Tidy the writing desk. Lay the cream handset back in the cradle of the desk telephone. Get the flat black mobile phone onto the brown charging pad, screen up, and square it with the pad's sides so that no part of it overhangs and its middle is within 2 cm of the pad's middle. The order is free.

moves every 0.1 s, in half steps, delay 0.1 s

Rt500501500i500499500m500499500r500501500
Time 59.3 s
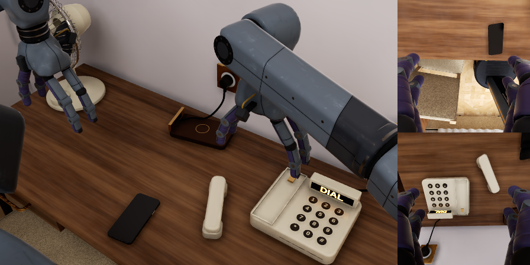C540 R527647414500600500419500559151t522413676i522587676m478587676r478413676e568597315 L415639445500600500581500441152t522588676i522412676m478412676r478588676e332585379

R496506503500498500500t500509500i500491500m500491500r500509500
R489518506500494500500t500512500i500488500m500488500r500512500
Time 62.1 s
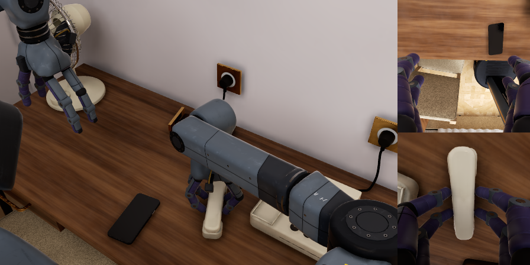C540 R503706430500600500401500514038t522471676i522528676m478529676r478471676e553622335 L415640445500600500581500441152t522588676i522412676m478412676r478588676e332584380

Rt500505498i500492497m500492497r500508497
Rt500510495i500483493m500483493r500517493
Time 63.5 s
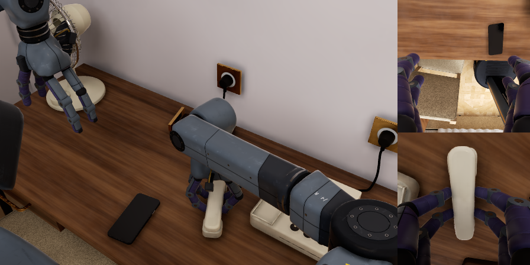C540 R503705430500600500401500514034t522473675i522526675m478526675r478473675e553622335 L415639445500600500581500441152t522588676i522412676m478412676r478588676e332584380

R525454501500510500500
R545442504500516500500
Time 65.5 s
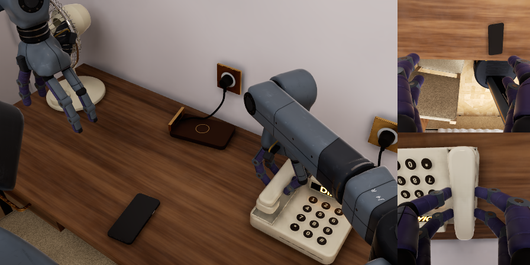C540 R544690432500600500419499559034t522473675i522526675m478526675r478473675e563616325 L415639445500600500581500441152t522588676i522412676m478412676r478588676e332584380

hold
hold
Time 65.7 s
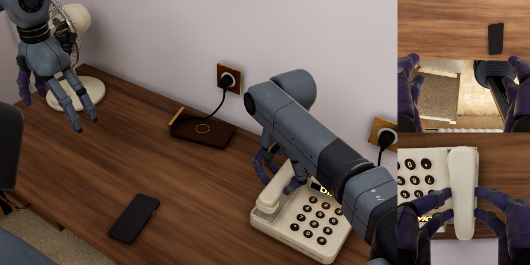C540 R544690432500600500419499559034t522473675i522526675m478526675r478473675e563616325 L415639445500600500581500441152t522588676i522412676m478412676r478588676e332584380

hold
R502502500
R502506498
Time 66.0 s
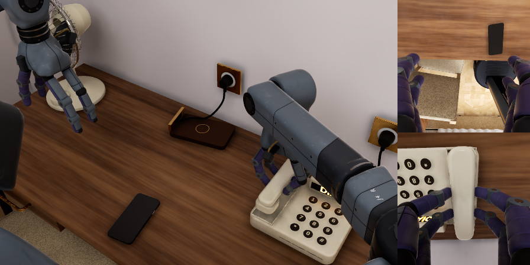C540 R544691432500600500419499559034t522473675i522526675m478526675r478473675e563616326 L415639445500600500581500441152t522588676i522412676m478412676r478588676e332584380

R500514498
R500518500
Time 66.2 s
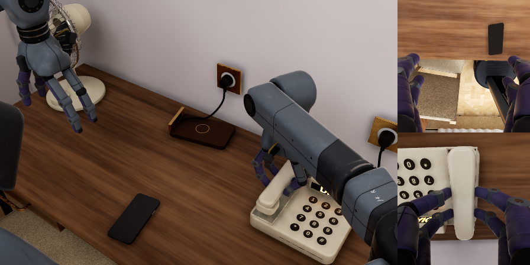C540 R544692432500600500419499559034t522473675i522526675m478526675r478473675e563616325 L415639445500600500581500441152t522588676i522412676m478412676r478588676e332584380

R500518500
R500516500
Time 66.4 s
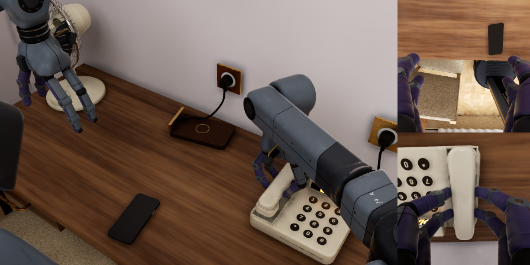C540 R544694432500600500419499559034t522473675i522526675m478526675r478473675e563617326 L415639445500600500581500441152t522588676i522412676m478412676r478588676e332584379

R500512498
R500506498
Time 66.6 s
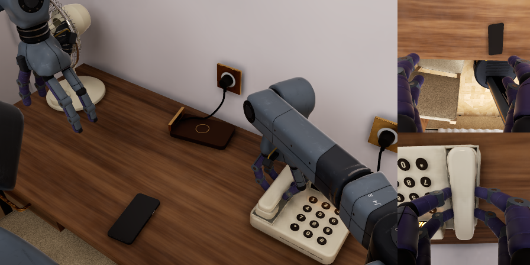C540 R544696432499600500419499559034t522473675i522526675m478526675r478473675e562618326 L415639445500600500581500441152t522588676i522412676m478412676r478588676e332584379

hold
hold
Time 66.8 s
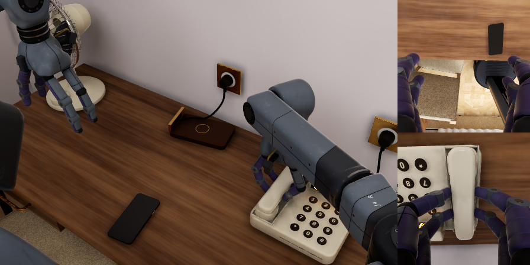C540 R544696432500600500419499559034t522473675i522526675m478526675r478473675e563619326 L415639445500600500581500441152t522588676i522412676m478412676r478588676e332584379

hold
hold
hold
R502498500
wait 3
R500500500t500507498i500490497m500490497r500511497 L509512494t500492500i500509500m500509500r500491500
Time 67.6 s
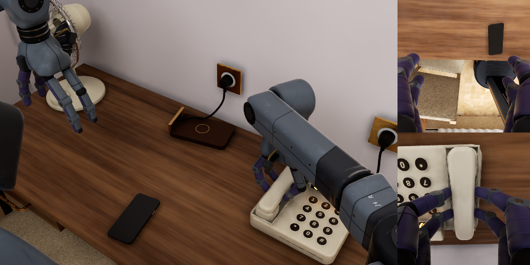C540 R544696432500600500419499559034t522473675i522526675m478526675r478473675e563619326 L415639445500600500581500441152t522588676i522412676m478412676r478588676e332584380

Rt500499500i500499500m500499500r500501500 L520528488500498500500t500488500i500512500m500512500r500488500
Rt500498500i500501500m500501500r500499500 L537552479500494500500t500489500i500511500m500511500r500489500
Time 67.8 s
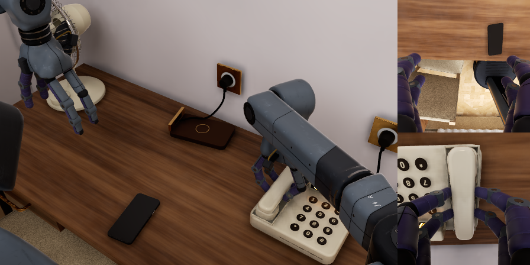C540 R544696432500600500419499559035t522472675i522527675m478527675r478473675e563619326 L416641444500600500581500441146t522583676i522418676m478418676r478582676e332584380

Rt500497500i500502500m500502500r500497500 L552572472500492500500t500492500i500511500m500511500r500489500
Rt500497500i500503500m500503500r500497500 L557582469500492500500t500494500i500511500m500511500r500489500
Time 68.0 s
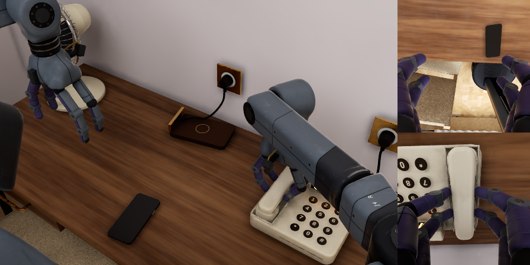C540 R544696432500600500419499559038t522470676i522528675m478528675r478471676e563619326 L421648441500600500583500444132t522575676i522425676m478425676r478575676e333585382

L559582468500492500500t500495500i500511500m500511500r500489500
Rt500499500i500502500 L551572470502494498500t500494500i500511500m500511500r500489500e513544536
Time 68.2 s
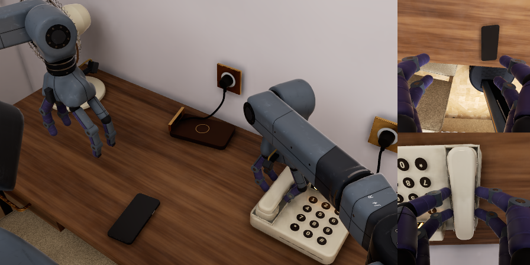C540 R544696432500600500419499559042t522469676i522530675m478530675r478470676e562619326 L427657438499600500584500446120t522571676i522432676m478432676r478568676e334589386

Ri500502500m500502500r500498500 L540558476502494498500t500493500i500511500m500511500r500489500
Rt500499500i500502500 L535548481502494498500t500492500i500511500m500511500r500489500e518500521
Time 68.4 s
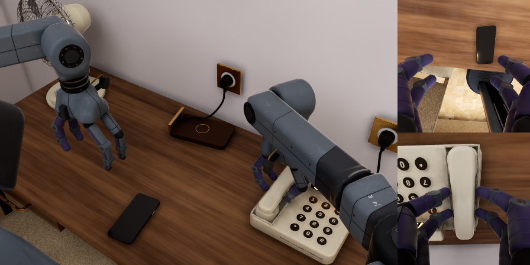C540 R544696432500600500419499559043t522468676i522531675m478531675r478469676e562619326 L432665435499600500585500448110t522568676i522438676m478438676r478562676e336593390

Rm500502500 L535548481t500492500i500504500m500504500r500496500e527458515
R502496500t500491500i500509500m500509500r500492500 L539552478500496498500t500491500i500504500m500504500r500496500e546430516
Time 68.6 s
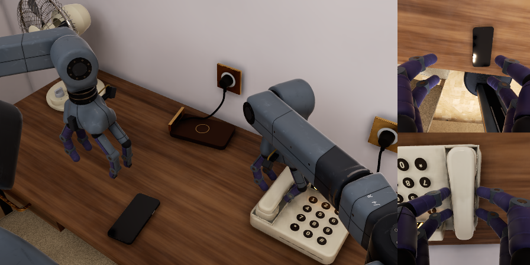C540 R544696432500600500419500559045t522468676i522532676m478532676r478468676e562619326 L436670433500600500587500450099t522563676i522445676m478445676r478555676e338594393

R502490500t500484500i500517500m500517500r500483500 L544564475500494498500t500491500e561418519
R502482498t500480500i500521500m500521500r500479500 L546574475502494498500t500495500i500514499m500514499r500486499e569440530
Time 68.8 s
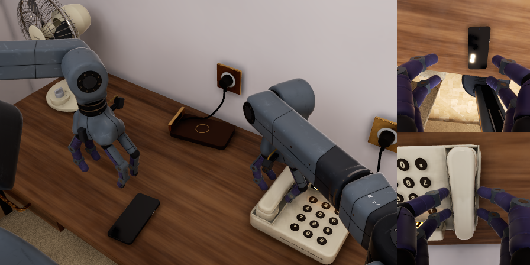C540 R544696432500600500419499559054t522463676i522536676m478536676r478464676e562619326 L440677430499600500588501452092t522557676i522446676m478446676r478554676e343586395

R499464492 L543578478502494498500i500501500m500501500r500499500
R495442487 L537574481500494498500t500496500i500505500m500505500r500495500
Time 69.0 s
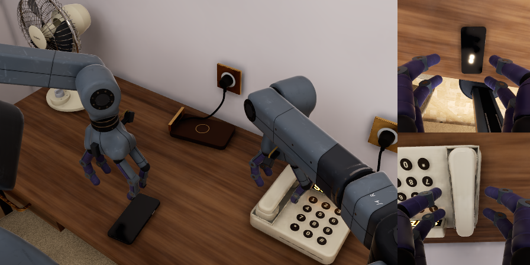C540 R544693432500600500420499559080t522450676i522549676m478549676r478450676e563618325 L446685427499600500589501454082t522554676i522452676m478452676r478548676e351578398

R488424468i500503500m500503500e521460474 L524554485t500499499i500494500m500494500r500506500
R486416446 L513532493501498496500
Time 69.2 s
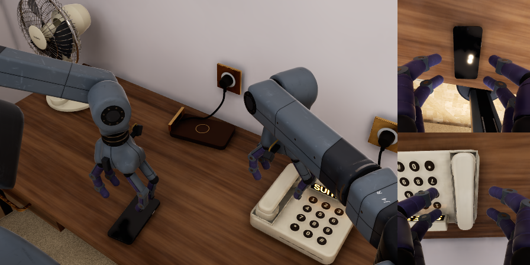C540 R543686430500600501419499559089t522446676i522554676m478554676r478446676e564615324 L449693425498600499590501455081t522552676i522452676m478452676r478548676e359576403

R481420432 L504512497t500501500
R481432430498500500500
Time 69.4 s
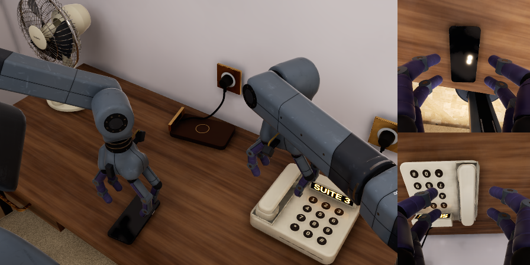C540 R542677423500600501419499559089t522446676i522554676m478554676r478446676e568610319 L450696425500600500590500456085t522552675i522449676m478449676r478551676e361577404

R486454446 L500500500
R492472467
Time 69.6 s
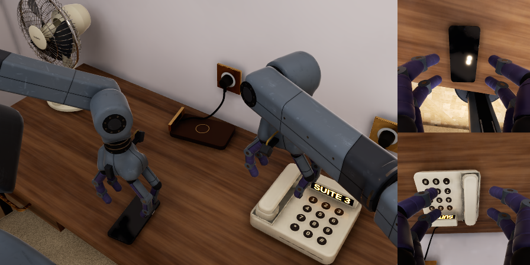C540 R539670416500600501419499559089t522446676i522554676m478555676r478446676e572608313 L450696425500600500590500456086t522552676i522448676m478448676r478552676e360577404

R495490485
R497498494
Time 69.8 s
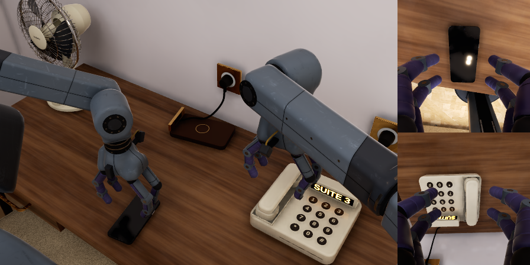C540 R539668413500600501419499559089t522446676i522554676m478555676r478446676e573606310 L450696425500600500590500456086t522552676i522448676m478448676r478552676e360578404

hold
hold
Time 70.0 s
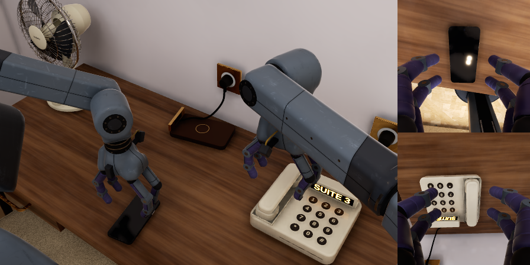C540 R538668413500600500419500559089t522446676i522554676m478555676r478446676e573606310 L450696425500600500590500456086t522552676i522448676m478448676r478552676e360577404

L500510500
L500524500
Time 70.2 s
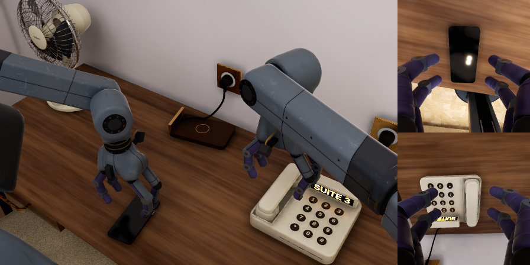C540 R538668413500600500419500559089t522446676i522554676m478555676r478446676e573606310 L450696425500600500590500456086t522552676i522448676m478448676r478552676e360577404

L500542500
L500554500
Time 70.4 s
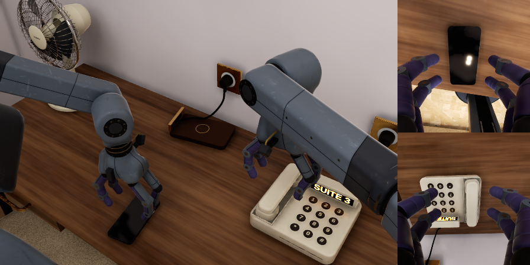C540 R538668413500600500419500559089t522446676i522554676m478555676r478446676e573606310 L450700425500600500590500456086t522552676i522448676m478448676r478552676e361578405

L500550498
L500540498t500496500i500504500m500504500r500496500
